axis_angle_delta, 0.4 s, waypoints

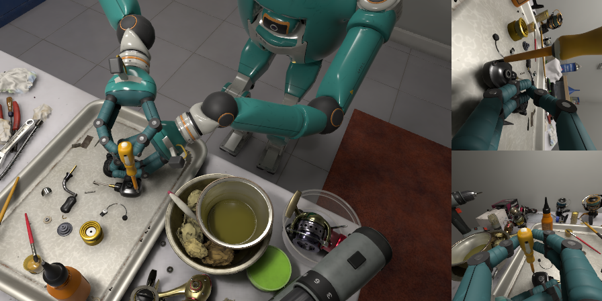R 784 -42 895, 83 49 -26, 47 -87 -14, 17, tips 0 -18 145, 12 15 145, -12 16 146. L 775 -88 781, 73 -56 -39, 10 -47 88, 0, tips 0 7 145, 12 -1 145, -12 -1 146. Camera 1026 223 1375, -55 -20 -81, -46 88 9

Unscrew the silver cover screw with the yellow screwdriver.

right position: 0.4 -0.2 -0.4; rotation: 0.00 0.01 1.00 18.1; gripper: 0.2; thumb: 0.0 2.3 -1.1; index: 0.0 -1.8 -0.8; middle: 0.0 -1.8 -0.8
left position: 0.1 0.1 -0.4; rotation: -0.27 0.90 0.34 0.2; thumb: 0.0 -0.3 -0.1; index: 0.0 -0.2 0.0; middle: 0.0 -0.1 0.0
